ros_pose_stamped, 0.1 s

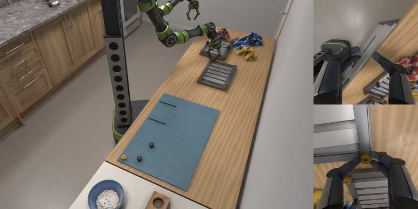R 616 -37 907, -1 1 -100, -85 53 2, 20, tips 0 -19 145, 12 18 146, -12 17 146. L 541 477 997, 0 -1 -100, 100 -4 0, 30, tips 0 24 145, 12 -23 146, -12 -23 147. Base. Camera 71 -1562 1904, 5 72 -69, 100 -7 0
right_pose: {position: {x: 0.6157, y: -0.0372, z: 0.9070}, orientation: {x: 0.483, y: -0.875, z: -0.008, w: 0.002}}
right_gripper: {position: 0.0196}
right_thumb: {thumb_x: 0.0000, thumb_y: -0.0194, thumb_z: 0.1452}
right_index: {index_x: 0.0115, index_y: 0.0177, index_z: 0.1459}
right_middle: {middle_x: -0.0115, middle_y: 0.0170, middle_z: 0.1459}
left_pose: {position: {x: 0.5414, y: 0.4767, z: 0.9971}, orientation: {x: 0.721, y: 0.693, z: -0.002, w: 0.003}}
left_gripper: {position: 0.0297}
left_thumb: {thumb_x: 0.0000, thumb_y: 0.0240, thumb_z: 0.1454}
left_index: {index_x: 0.0115, index_y: -0.0227, index_z: 0.1465}
left_middle: {middle_x: -0.0115, middle_y: -0.0230, middle_z: 0.1466}
base: {forward: 0.0000, left: 0.0000, turn_left: 0.000}

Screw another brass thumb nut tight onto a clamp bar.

right_pose: {position: {x: 0.6164, y: -0.0385, z: 0.9079}, orientation: {x: 0.148, y: -0.989, z: -0.002, w: -0.001}}
right_gripper: {position: 0.0026}
right_thumb: {thumb_x: 0.0000, thumb_y: -0.0095, thumb_z: 0.1415}
right_index: {index_x: 0.0115, index_y: 0.0120, index_z: 0.1440}
right_middle: {middle_x: -0.0115, middle_y: 0.0110, middle_z: 0.1441}
left_pose: {position: {x: 0.5411, y: 0.4766, z: 0.9972}, orientation: {x: 0.721, y: 0.693, z: -0.002, w: 0.003}}
left_gripper: {position: 0.0298}
left_thumb: {thumb_x: 0.0000, thumb_y: 0.0234, thumb_z: 0.1454}
left_index: {index_x: 0.0115, index_y: -0.0223, index_z: 0.1464}
left_middle: {middle_x: -0.0115, middle_y: -0.0231, middle_z: 0.1465}
